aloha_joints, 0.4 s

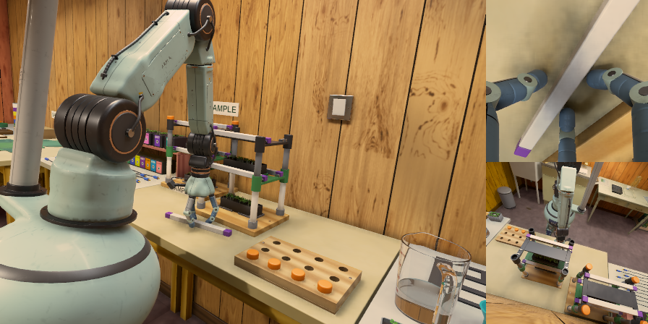R joints -16 32 128 -10 12 15, 338 104 19, 0 0 -100, 98 18 0, 45, tips 0 -31 147, 26 15 147, -27 16 147. Torso joints 270. Base. Camera -312 -557 401, 78 60 -19, 62 -78 8
[-0.274, 0.554, 2.236, -0.177, 0.213, 0.267, 0.32, 0.000, -0.031, 0.147, 0.026, 0.015, 0.147, -0.027, 0.016, 0.147, 0.270, 0.000, 0.000, 0.000]

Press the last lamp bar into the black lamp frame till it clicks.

[-0.274, 0.555, 2.236, -0.177, 0.214, 0.267, 0.09, 0.000, -0.016, 0.146, 0.016, 0.009, 0.146, -0.016, 0.009, 0.146, 0.270, 0.000, 0.000, 0.000]
